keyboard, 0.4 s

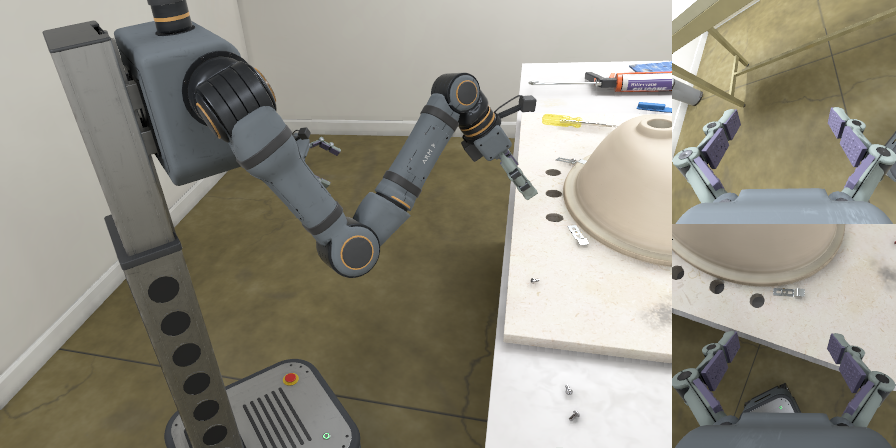R 295 540 943, 56 83 1, 2 0 -100, 106. L -86 714 1418, 82 57 -2, -30 39 -87, 106. Camera 694, -6 53 84, 99 11 0

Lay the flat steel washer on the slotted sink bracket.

esc
